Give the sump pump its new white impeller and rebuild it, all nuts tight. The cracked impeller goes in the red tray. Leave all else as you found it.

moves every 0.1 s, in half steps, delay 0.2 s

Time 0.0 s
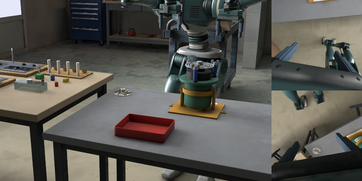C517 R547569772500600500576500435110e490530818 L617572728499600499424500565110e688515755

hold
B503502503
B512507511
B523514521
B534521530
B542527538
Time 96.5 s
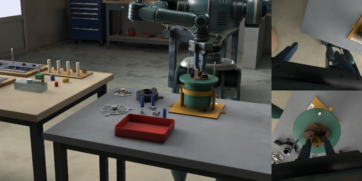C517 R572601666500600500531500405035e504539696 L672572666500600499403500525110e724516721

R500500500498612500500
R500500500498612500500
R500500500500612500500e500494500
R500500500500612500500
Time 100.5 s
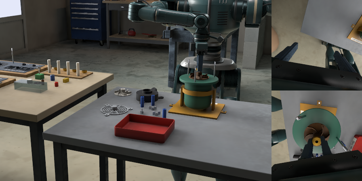C517 R572601666500600499526500403024e503540696 L672572666500600499403500525110e724516721

R500498500502388500500
R500498500502390500500e500496500
R500498500502388500500
R500496500502388500500
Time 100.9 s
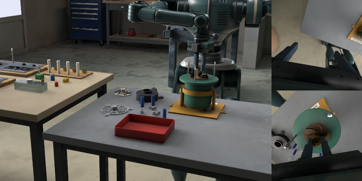C517 R572601666500600500584500446024e503540696 L672572666500600499403500525110e724516721

R500496500500388500500
R500496500500388500500
R500496500500388502500
R500496500500388500500
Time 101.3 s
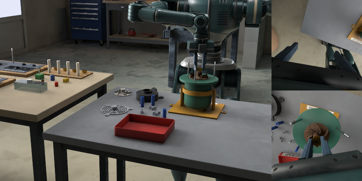C517 R572601666500600500596500527024e503540696 L672572666500600499403500525110e724516721

R500496500500414500500
R500496500500458502500
hold
hold
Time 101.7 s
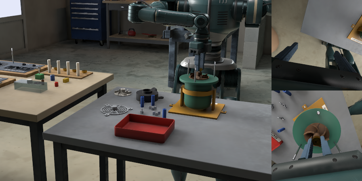C517 R572601666500600500564500577024e503541696 L672572666500600499403500525110e724516721

R500496500500500500511
hold
hold
hold
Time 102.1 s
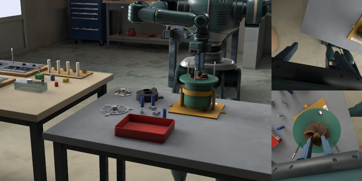C517 R572600666500600500563500578035e503540696 L672572666500600499403500525110e724515721

R500502500500508500500
R500502500500548500500
R500502500500590500500e500494500
R500500500500608500500
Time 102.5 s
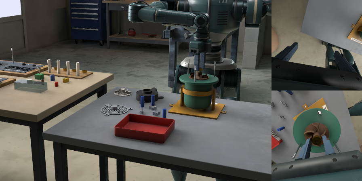C517 R572600666500600500574500567035e503540696 L672572666500600499403500525110e724515721

R500500500500610500500
R500500500500612500500
R500500500500612500500
R500500500500612500500
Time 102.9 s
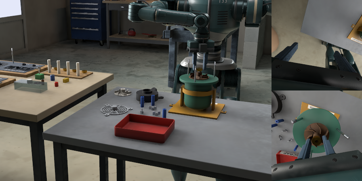C517 R572600666500600500598500480035e503540696 L672572666500600499403500525110e724515721

R500500500500612500500e502492500
R500500500500612500500
R500500500500612500500
R500500500500612500500
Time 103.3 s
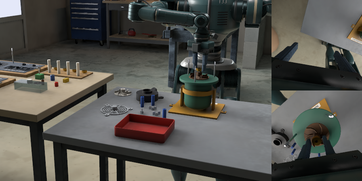C517 R572600666500600500559500419035e504539696 L672572666500600499403500525110e724516721

R500500500500612500500
R500500500500612500500
R500500500500612502500
R500502500500610502500
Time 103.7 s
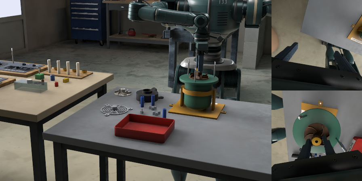C517 R572600666500600500468500405035e503539696 L672572666500600499403500525110e724516721

R500500500498610500500
R500500500498612500500
R500500500500612500500
R500500500500612500500e500492500
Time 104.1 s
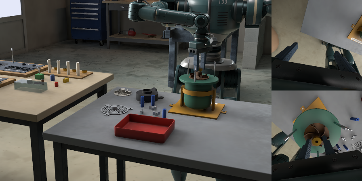C517 R572600666500600500413500451035e504539696 L672572666500600499403500525110e724516721

R500500500500612500500
R500500500500612500500
R500502500500612500500
R500500500500612502500
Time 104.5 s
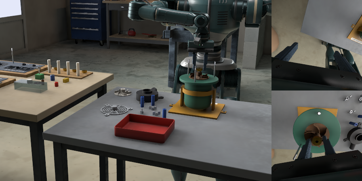C517 R572601666500600500409500543035e504538696 L672572666500600499403500525110e724516721

R500500500500612502500
R500500500498612500500
R500500500498604500500e502490500
R500500500500566500500
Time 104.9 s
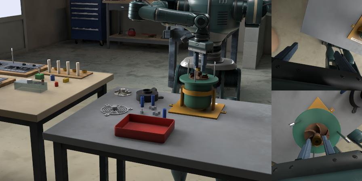C517 R572601666500600500462500592035e504538696 L672572666500600499403500525110e724516721

R500500500
hold
hold
R500500500500500500465
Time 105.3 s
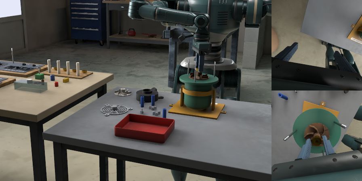C517 R572601666500600500490500600035e504537696 L672572666500600499403500525110e724516721

hold
hold
hold
R500500500500492500500
R500500500500456500500
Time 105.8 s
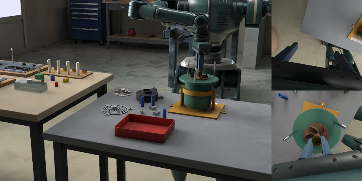C517 R572601666500600500490500600024e504537696 L672572666500600499403500525110e724516721

R500500500500416500500
R500500500500398500500
R500500500500396500500
R500498500500396500500
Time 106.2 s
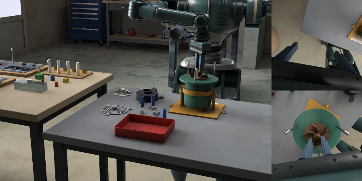C517 R572601666500600500450500587024e504538696 L672572666500600499403500525110e724516721

R500498500502396500500
R500498500502394500500
R500498500500394500500
R500498500500396500500
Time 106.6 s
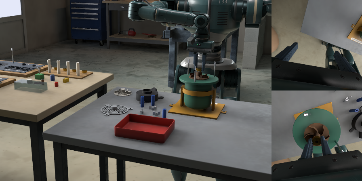C517 R572601666500600500403500526024e504539696 L672572666500600499403500525110e724516721

R500498500500396500500
R500498500500396500500
R500498500502396500500e500496500
R500498500502396500500
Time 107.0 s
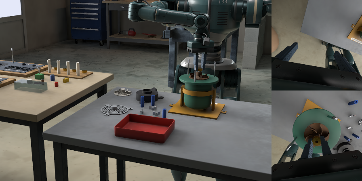C517 R572601666500600500414500449024e503539696 L672572666500600499403500525110e724516721

R500498500500394500500
R500498500500394500500
R500496500500396500500
R500498500500396500500
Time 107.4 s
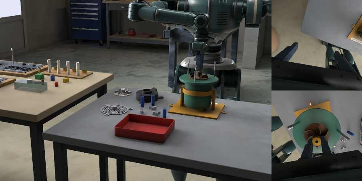C517 R572601666500600500476500403024e503539696 L672572666500600499403500525110e724516721

R500500500502402500500
R500500500502438500500
R500500500500478500500
hold
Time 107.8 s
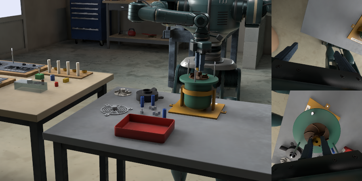C517 R572600666500600500546500411024e503540696 L672572666500600499403500525110e724516721

hold
R500484500
R496468498
R479466492500504500500
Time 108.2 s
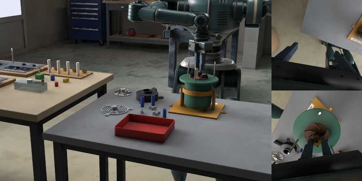C517 R572600666500600500550500413024e503539696 L672572666500600499403500525110e724516721

R462476484500510500500
R445502478500512500500
R437528475500512500500
R447544480500512500500
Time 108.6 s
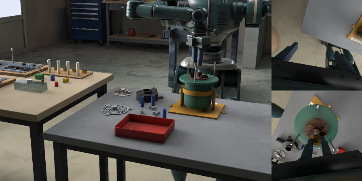C517 R567594664500600500546500411024e499537699 L672572666500600499403500525110e724516721

R466548488500510502500e487514510
R485546496500506502500
R498536498
R500526500
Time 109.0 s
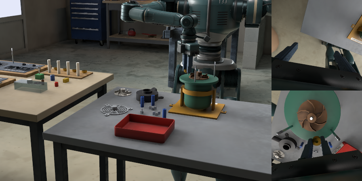C517 R557604660500600500539500408024e495541702 L672572666500600499403500525110e724516721

R500516500
R500508500
hold
hold
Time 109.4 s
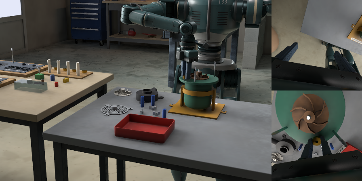C517 R557608660500600500538500408024e495543701 L672572666500600499403500525110e724516721

R500502500500500500520
hold
hold
hold
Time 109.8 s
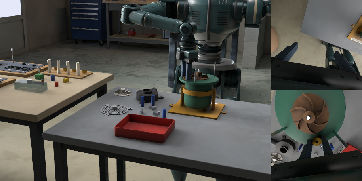C517 R557609660500600500538500408037e495543701 L672572666500600499403500525110e724516721

R500494500
R500474500
R500456500498506500500
R502454500492532499500
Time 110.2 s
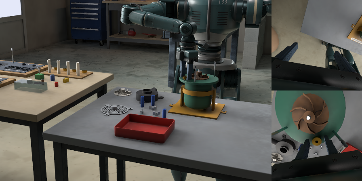C517 R557606660500600500538500408044e495542702 L672572666500600499403500525110e724516721

R506458499486562500500
R510464501482578498500
R516466502477582497500
R523470505477584493500
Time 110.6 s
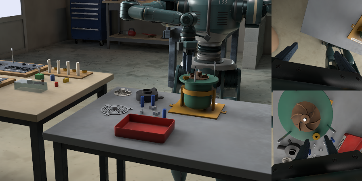C517 R558597660499600491500491400044e494537703 L672572666500600499403500525110e724516721

R527476509476584489500
R530484513476582485500
R532490512476580483500
R534498512475580479500e518498486
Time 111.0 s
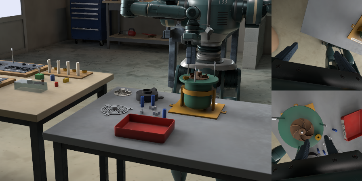C517 R563592662496597475441477423044e495535702 L672572666500600499403500525110e724516721

R534508512475580475500e520508483
R527518509475580473500
R521526508476576471500
R513528505476568471500
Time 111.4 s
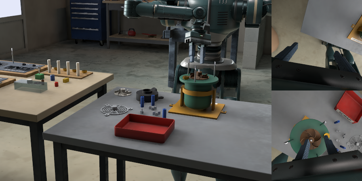C517 R571594665493591458403484482044e500537698 L673572666500600499403500525110e724516721

R508528501479556472500
R502532498488534483500
R500534500
R500526500
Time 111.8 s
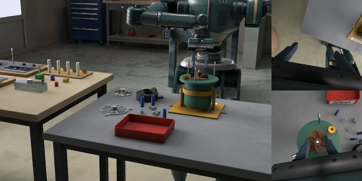C517 R572601665492587451401500516044e502546697 L672572666500600499403500525110e724516721

R500516500
R500508500
hold
hold
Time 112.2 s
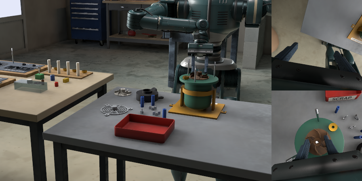C517 R572604665492587451401500516044e502549697 L672572666500600499403500525110e724516721

hold
R500500500500500500460
R500500500500500500460
R500500500500500500461
hold
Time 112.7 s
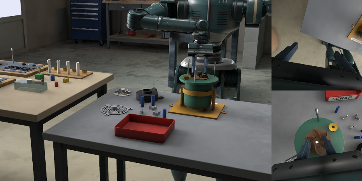C517 R572604665492587451401500516025e502549697 L672572666500600499403500525110e724516721

hold
hold
R500490500
R500474500
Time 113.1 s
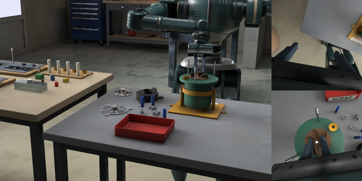C517 R572604665492587451401500516022e502549697 L672572666500600499403500525110e724516721

R500458500
R500444500e498464500 Le500500500
R493434493e492458503
R481424480e485456512
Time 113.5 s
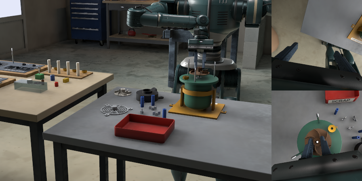C517 R572595665492587451401500516022e502544697 L672572666500600499403500525110e724516721

R465430464e474462519 Le498502500
R449446446
R435468431
R431490428
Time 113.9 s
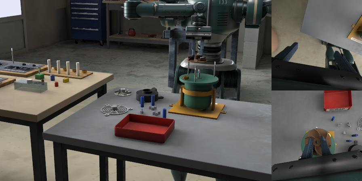C517 R565581657492587451401500516022e496536701 L673572666500600499403500525110e724515721

R431504426
R431514426
R431522428
R433528430
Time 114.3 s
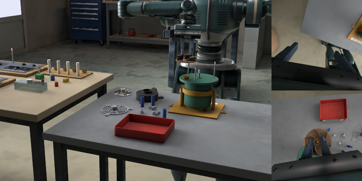C517 R550581641492587451401500516022e490538706 L672572666500600499403500525110e724515721

R435534431e495516505
R437542433e500516500
R439548433
R442554437
